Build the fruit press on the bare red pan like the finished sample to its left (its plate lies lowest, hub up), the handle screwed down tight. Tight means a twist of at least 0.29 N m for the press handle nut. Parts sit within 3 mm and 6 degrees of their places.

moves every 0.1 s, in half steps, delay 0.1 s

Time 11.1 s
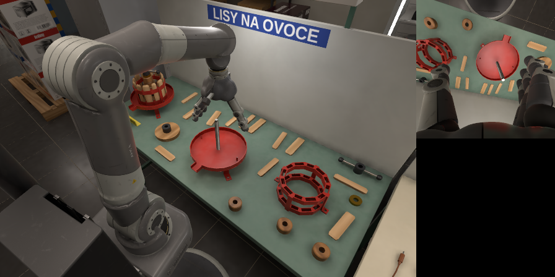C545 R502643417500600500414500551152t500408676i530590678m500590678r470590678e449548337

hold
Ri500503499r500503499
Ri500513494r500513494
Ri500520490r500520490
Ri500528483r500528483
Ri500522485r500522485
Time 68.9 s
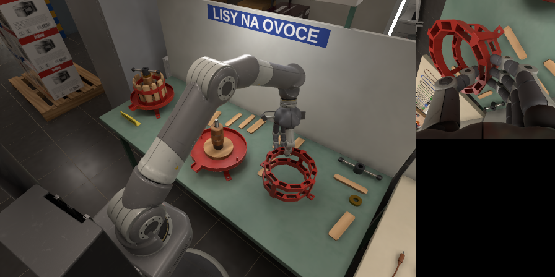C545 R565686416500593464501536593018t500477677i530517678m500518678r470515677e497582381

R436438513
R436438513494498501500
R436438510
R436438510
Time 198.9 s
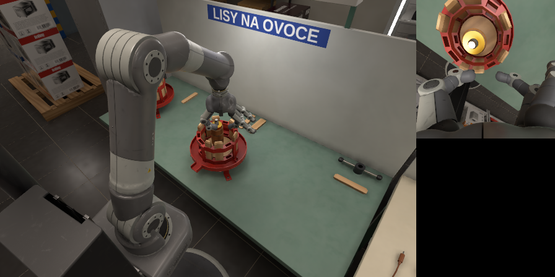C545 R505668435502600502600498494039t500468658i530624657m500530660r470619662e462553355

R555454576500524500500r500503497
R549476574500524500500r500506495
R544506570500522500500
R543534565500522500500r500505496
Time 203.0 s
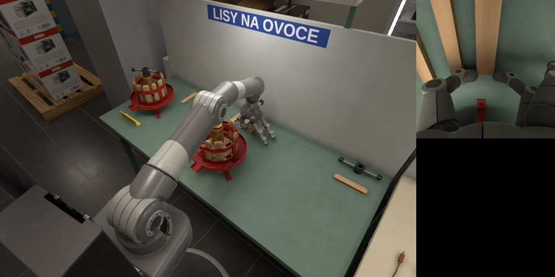C545 R541729490500600500570500429028t500472658i530625657m500524660r470624657e493626410

R492500481i500492506r500492506
R489500469i500492506r500492506
R482500458
R480500451t500502499i500494504r500494504
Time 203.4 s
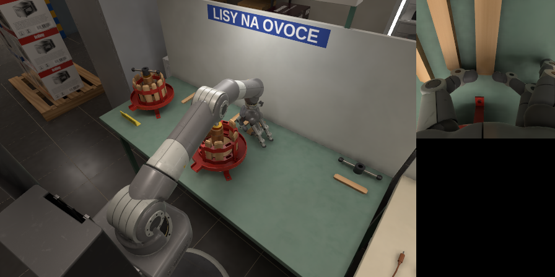C545 R540729487500600500570500429028t500472658i530616664m500524660r470615665e494619408

R480500451r500497502
R482500452
R483500454i500498501r500498501
R486500463
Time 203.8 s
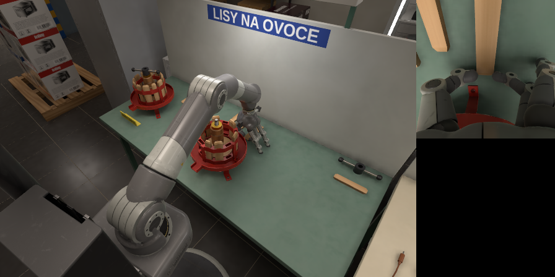C545 R535729475500600501570500429028t500472658i530609669m500523660r470609669e493606403

R491500475
R494494488
R497482495
R498464499
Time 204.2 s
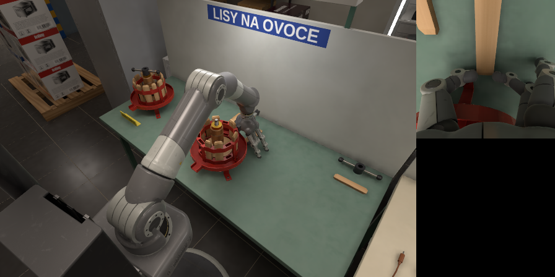C545 R532729469500600500570500429028t500472658i530608670m500523660r470608670e492601401

R498448499
R505432504
R513424513e497476485
R524424524e503492492
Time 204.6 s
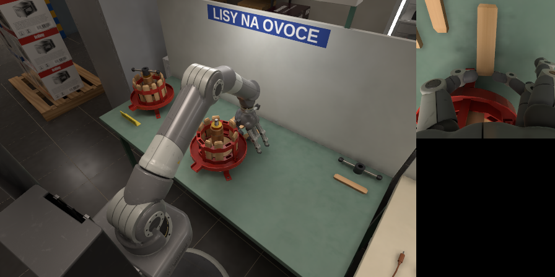C545 R532718469500600501570500429028t500472658i530608670m500523660r470608670e490594398

R537432534e506512505
R547450547e514542518
R552470554e521568529
R552486551e524580531
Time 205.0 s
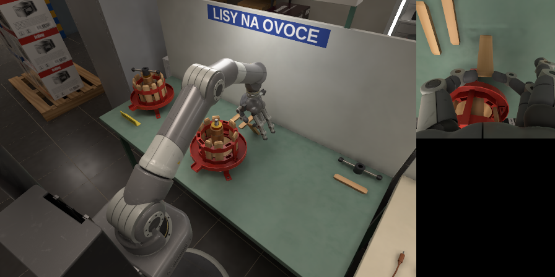C545 R540703477500600500570500429028t500472658i530608670m500523660r470608670e492597399

R545496546
R532502533501500498500
R520506520
R510506510
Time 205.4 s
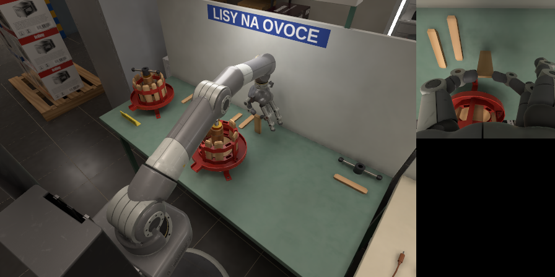C545 R550700486500600500570500429028t500472658i530608670m500523660r470608670e496614405

hold
hold
hold
R500512500t500501500m500498499
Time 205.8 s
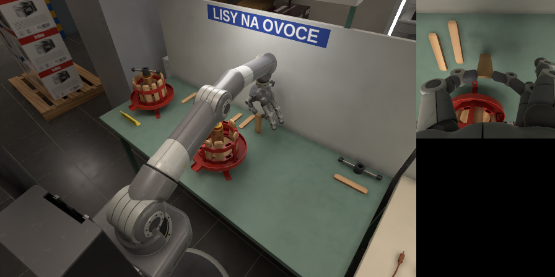C545 R551701488500600500570500429028t500472658i530608670m500523660r470608670e496618406

R500520500t500501500m500499500
R498522499t500499500m500501500
R498520499m500500501
R498512499
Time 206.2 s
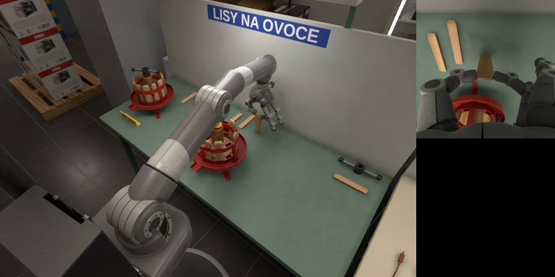C545 R551703488500600501570500429032t500470658i530608670m500526660r470608670e496618406

R497496498500496500500t500502500i500517487m500499500r500517487
R491480498500492500500t500504499i500514490m500496498r500514490
R484464498500486500500t500505499i500504498m500495498r500504497
R459444493500464500500i500493505r500492506
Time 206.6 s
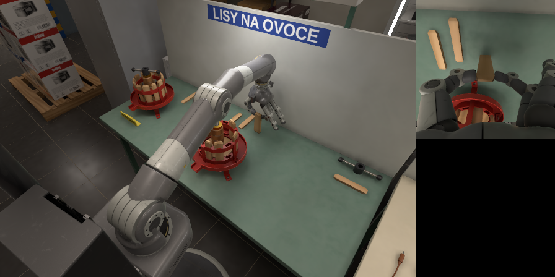C545 R550701487500600500573500432032t500471658i530620661m500526660r470620661e496616406

R435426489500440500500i500492506m500494498r500492506
R420418488498430499500i500492505m500494497r500492505
R422418489498428499500i500492505r500492505
R423420488499428502500i500492505r500492505
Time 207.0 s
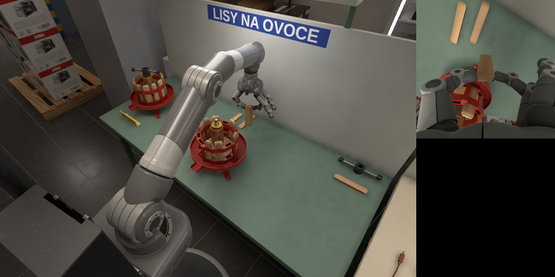C545 R535685485501600501596499471031t500471658i530611668m500526660r470610668e490598401

R423420488499428502500i500492505m500494498r500492504
R422420489497430500500i500493504r500492504
R420420488497430500500
R423420488499428502500e476456466
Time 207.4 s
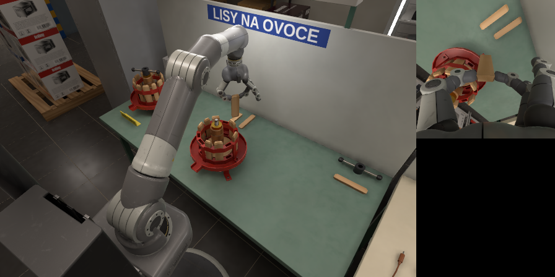C545 R518667483501600501597499526031t500471658i530601673m500526660r470600673e482582393

R423418488499428502500i500497501e479462468
R426424485497430500500
R428434479497430500500
R434452464499428502500
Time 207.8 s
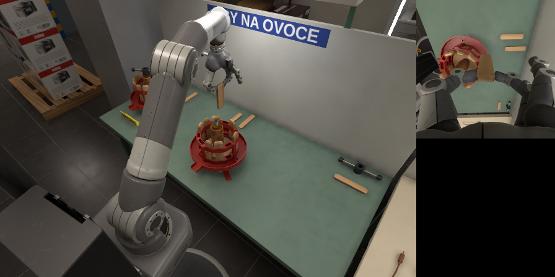C545 R501650480501600501568499573032t500471658i530598675m500526660r470599674e476572385

R444470448499428502500
R455492431497430500500
R462510416497430500500i500501499
R467524406499430502500
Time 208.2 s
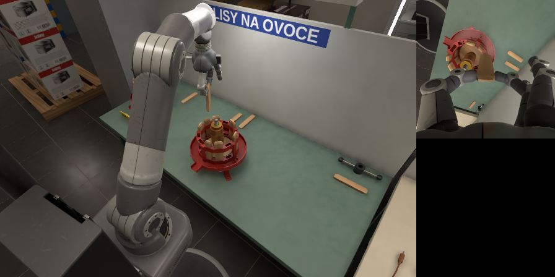C545 R490645469501600501526499596032t500471658i530598675m500526660r470599674e470562373

R471532401499430502500
R473534402497432500500
R475534409497436500500
R480530428499450502500
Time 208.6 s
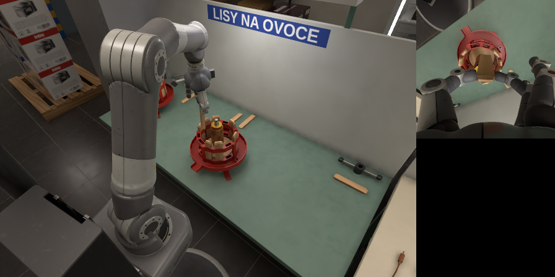C545 R483651448501600501473500596032t500471658i530599674m500526660r470599674e463553355

R487524452499468502500
R493520477497484500500
R498516493498494499500
R500510500
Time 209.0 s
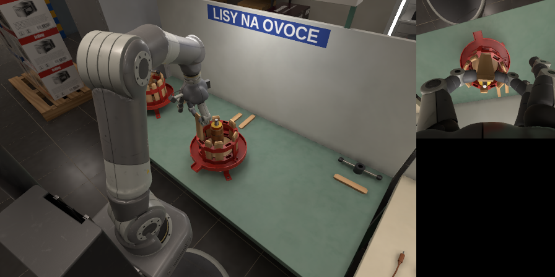C545 R480658436500600500447500585032t500471658i530599674m500526660r470599674e457550348

R500506500
hold
hold
hold
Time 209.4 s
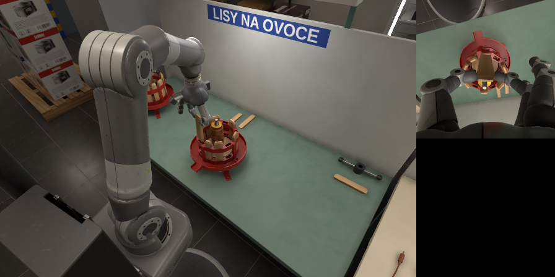C545 R480659436501600500447500585032t500471658i530599674m500526660r470599674e458550348

R502504501
R503510500502500501500
R503518500
R502520501
R500520503
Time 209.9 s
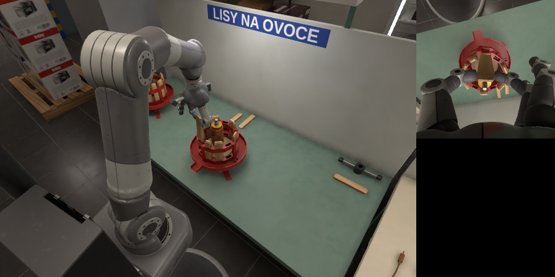C545 R480661436500600501447499585032t500471658i530599674m500526660r470599674e459551349

R500516500
R500508497
R500502500
hold
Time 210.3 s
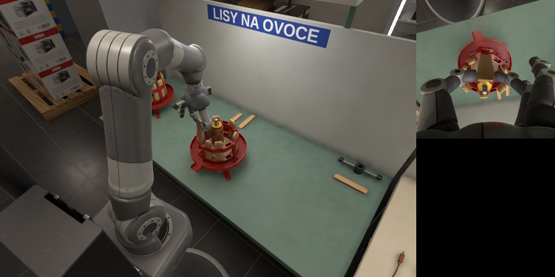C545 R480665437500600501447499585032t500471658i530599674m500526660r470599674e460551350

hold
R498508499501500498500
R495520496502500497500
R495536496502500497500
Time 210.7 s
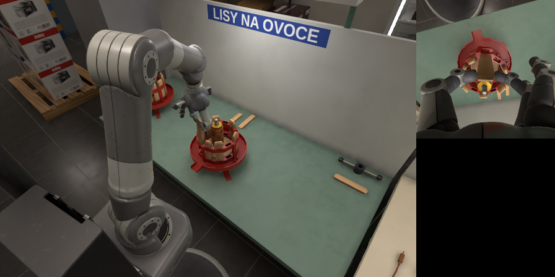C545 R480665437501600501447499585032t500471658i530599674m500526660r470599674e460551350

R497546498502500497500
R498552499
R500550500
R500540500
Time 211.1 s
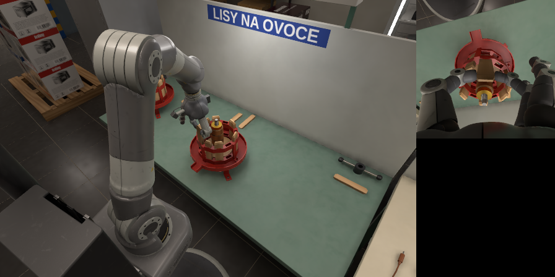C545 R479675436503600502447499585032t500471658i530599674m500526660r470599674e462552353

R501524498
R501510498
hold
Ri500501500r500501500
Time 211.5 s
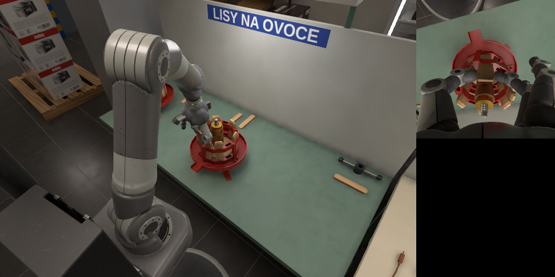C545 R479681436503600502447499585032t500471658i530599674m500526660r470599674e464554356

hold
hold
Rt500502499m500497499
Rt500501500m500499500
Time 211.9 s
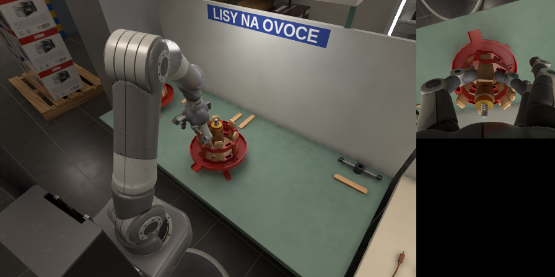C545 R479681436503600503447499585032t500471658i530600674m500526660r470600674e464553356

Rt500499500m500501500
Rt500497500m500502500
Rt500496500m500503500
Rt500497500
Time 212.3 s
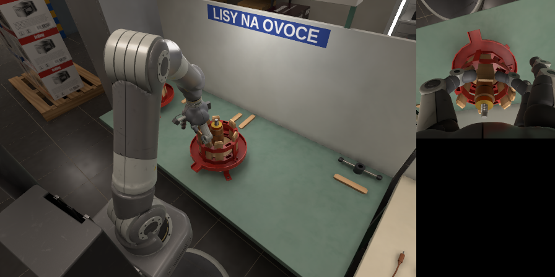C545 R479681436503600503447499585035t500470658i530600674m500528661r470600674e464553356

Ri500507496r500507496
Ri500515491m500500499r500515491
Ri500519488m500500499r500518489
Ri500516489r500515489
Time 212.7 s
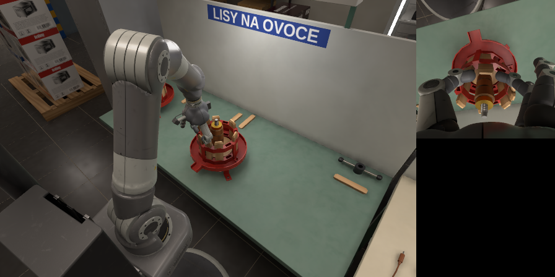C545 R479681436503600503447499585039t500468658i530609668m500530660r470610668e464553356

Ri500510492r500510492
Ri500506495
Rr500503497
R500494500r500503497
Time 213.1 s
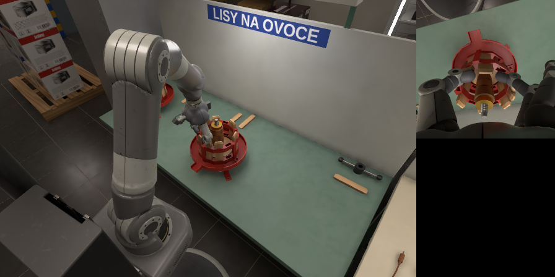C545 R479681436503600503447499585039t500467658i530623658m500530660r470619662e464553356

R500480500i500501499
R500458500r500507494
R500434500
R500422500r500507494
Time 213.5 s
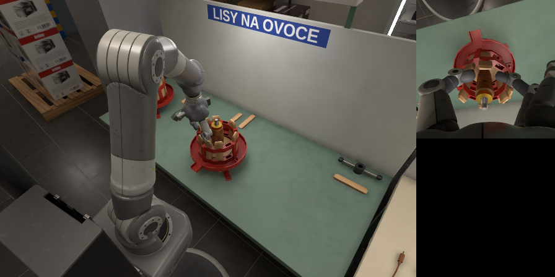C545 R479675436503600503447499585039t500467658i530624657m500530660r470619662e462552354

R500430500r500505496
R500450500
R500478500r500501499
Rr500501499
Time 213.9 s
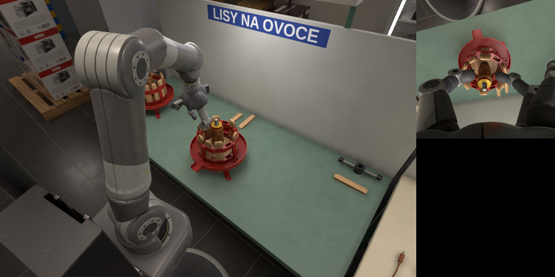C545 R479661436503600503447499585039t500467658i530624657m500530660r470624658e456550347

hold
Rr500502498
B500500498
B500500488
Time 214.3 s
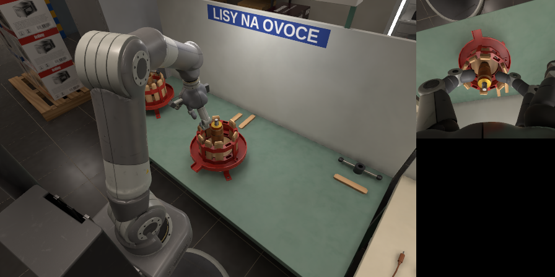C545 R479661436503600503447499585039t500467658i530624657m500530660r470623659e457550348

B500500472
R504500498 B500500457
B500500445
B500500437
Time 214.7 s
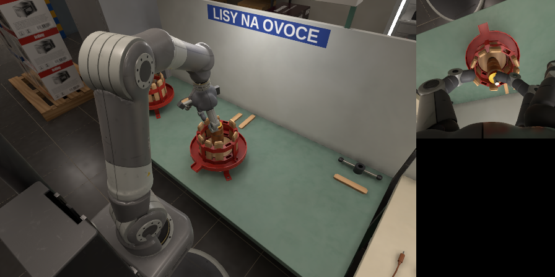C545 R491661431503600502455499589039t500467658i530624657m500530660r470623659e459550346

B500500432
B500500432
B500500436
Rr500503497 B500500443
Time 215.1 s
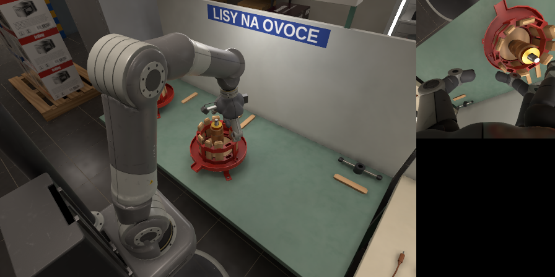C545 R514661417503600502475499597039t500467658i530624657m500530660r470623659e465550341

B500500454
B500500468
B500500484
R498500503 B505500496
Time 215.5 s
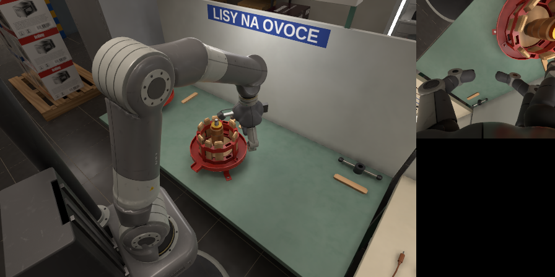C545 R526661407503600501487499599039t500467658i530624657m500530660r470622659e468550336

B518500501
B534500501
R506502502 B545500501
B547500501
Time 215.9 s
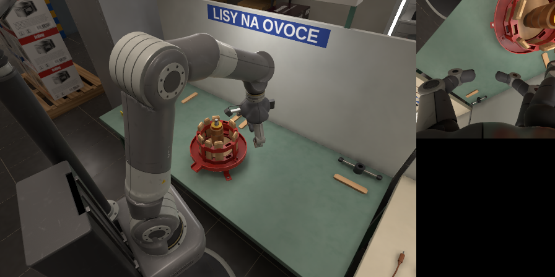C545 R534661413504600501487499599039t500467658i530624657m500530660r470622659e474550340

B541500500
B529500500
hold
hold
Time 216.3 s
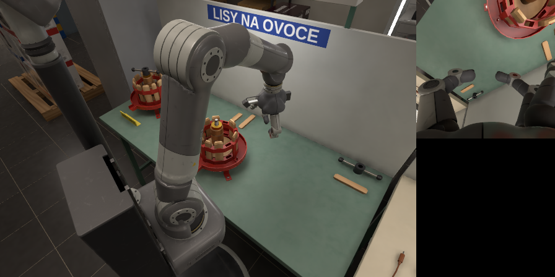C545 R548661422503600501487499599039t500467658i530624657m500530660r470622659e489550350

hold
hold
hold
hold
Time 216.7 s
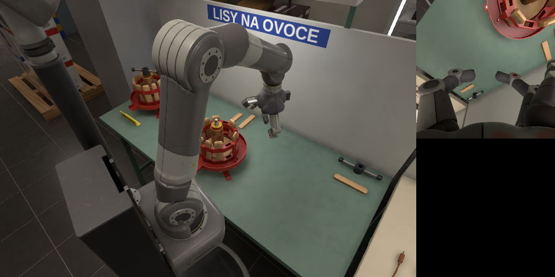C545 R547661422503600501487499599039t500467658i530624657m500530660r470622659e489550350

hold
R497506513500508500500t500501500m500499500r500502498
R492514532500520500500t500505498i500497502m500494498r500501499
R485522557500538500500t500504500i500501500m500497500r500502498
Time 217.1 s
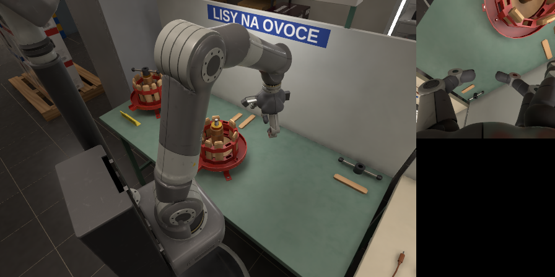C545 R546662423503600501492499600039t500468658i530624657m500530660r470622660e490550351

R479530578500552500500t500504499i500499501m500495499r500502498
R475536593502560501500t500508497i500496504m500489496r500499501
R474540597502564501500t500499500i500501500m500499500r500504497
R473540599502566501500t500503499i500497502m500494498r500502498
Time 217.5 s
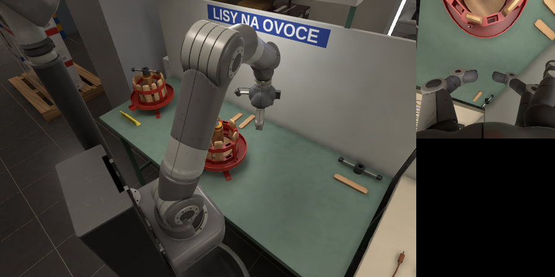C545 R542669441503600499532500595024t500474656i530622659m500521657r470620661e499555361

R475540600502566501500t500499502i500503497m500505503r500504496
R474540601503566500500r500504496
R474540601503568500500t500499501
R474540601503568500500
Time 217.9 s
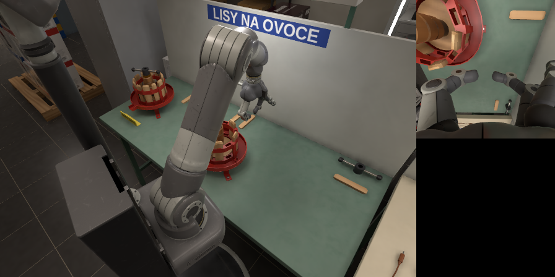C545 R536678463501600498575500566027t500473658i530624657m500524660r470621661e506564378

R472540600503568500500
R470544596503568500500
R468548589503566500500
R462558577503566500500
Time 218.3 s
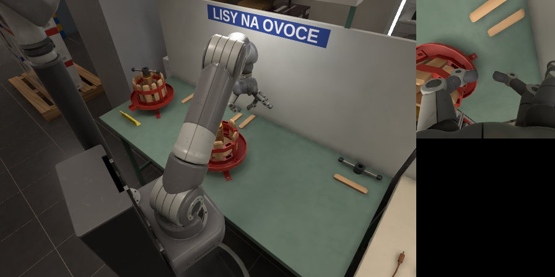C545 R530688485500600498598500520029t500473658i530624657m500525660r470621660e506576397

R458566566504568498500
R451574553504568498500
R445580543503568500500
R447582538503564500500e475546541
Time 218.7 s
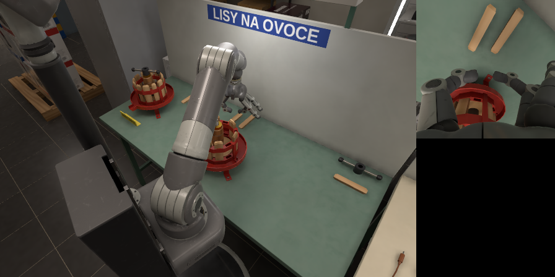C545 R520703499500600498595500468029t500473658i530624657m500525660r470621660e501589412

R451578533504558498500
R464558523504544498500
R477534513503528500500
R489514507503514500500
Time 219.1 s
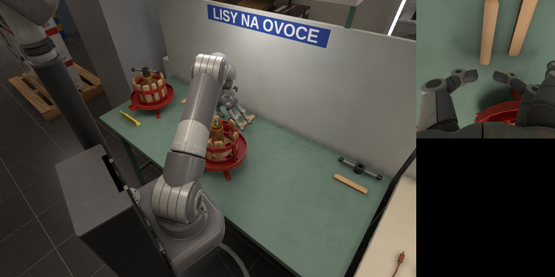C545 R510718505500600499576500434029t500473658i530624657m500525660r470621660e495599421

hold
hold
hold
hold
